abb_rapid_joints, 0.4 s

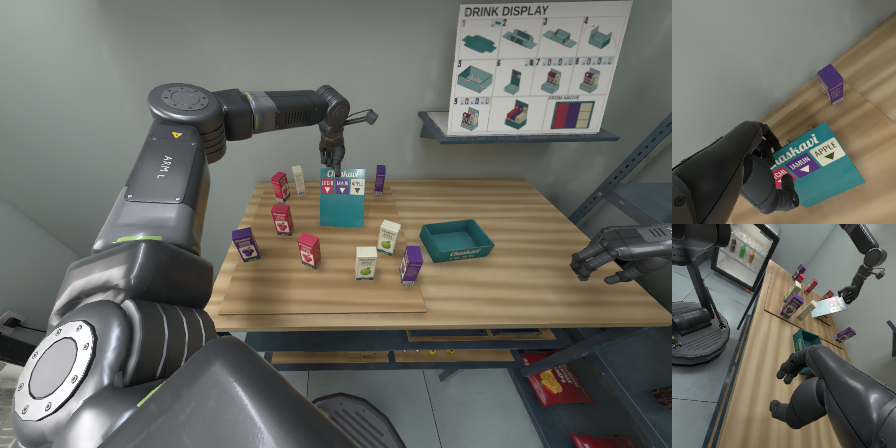R joints 85 24 -62 30 102 -103 -96, 587 -248 134, 0 -1 -100, -26 97 -1, 31, tips 15 24 124, 24 70 126, 7 70 126, -10 40 66, -22 39 60. L joints 113 46 -121 68 94 -70 54, 582 395 152, -25 -18 -95, -78 -54 31, 19, tips 16 -23 107, 17 -71 108, 6 -43 74, -10 -41 66, -22 -39 60. Torso joints 310. Base. Head 35 43. Camera 76 48 544, 58 41 -70, 57 -82 -2
T_ROB_R: MoveAbsJ [84.9,24.1,-61.9,29.9,101.6,-102.7,-95.7], vmax, fine, tool0;
T_ROB_R: g_MoveTo 31.1;
T_ROB_R: Set_thumb [15.3,23.6,124.2];
T_ROB_R: Set_index [23.5,69.7,125.7];
T_ROB_R: Set_middle [6.9,69.7,125.8];
T_ROB_R: Set_ring [-10.1,40.0,65.9];
T_ROB_R: Set_little [-21.6,39.2,59.7];
T_ROB_L: MoveAbsJ [113.2,46.5,-121.4,67.8,93.9,-69.8,54.4], vmax, fine, tool0;
T_ROB_L: g_MoveTo 19.1;
T_ROB_L: Set_thumb [16.4,-23.2,106.6];
T_ROB_L: Set_index [16.7,-71.1,107.5];
T_ROB_L: Set_middle [5.9,-43.5,74.1];
T_ROB_L: Set_ring [-9.9,-40.6,65.9];
T_ROB_L: Set_little [-21.5,-38.9,60.0];
Set_torso [309.8];
Set_base [0.0,0.0,0.0];
Set_head [34.5,43.2];

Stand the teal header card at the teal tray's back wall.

T_ROB_R: g_MoveTo 30.9;
T_ROB_R: Set_thumb [15.1,23.5,124.2];
T_ROB_R: Set_index [23.5,69.9,125.7];
T_ROB_R: Set_middle [6.9,69.8,125.8];
T_ROB_R: Set_ring [-10.2,40.0,65.7];
T_ROB_R: Set_little [-21.3,39.3,59.2];
T_ROB_L: MoveAbsJ [114.8,47.7,-121.4,71.5,93.2,-70.9,56.6], vmax, fine, tool0;
T_ROB_L: g_MoveTo 14.6;
T_ROB_L: Set_thumb [17.4,-27.3,106.6];
T_ROB_L: Set_index [16.8,-71.9,107.5];
T_ROB_L: Set_middle [5.9,-43.5,73.5];
T_ROB_L: Set_ring [-9.9,-40.6,66.0];
T_ROB_L: Set_little [-21.3,-38.9,60.1];
Set_base [0.1,-0.2,0.0];
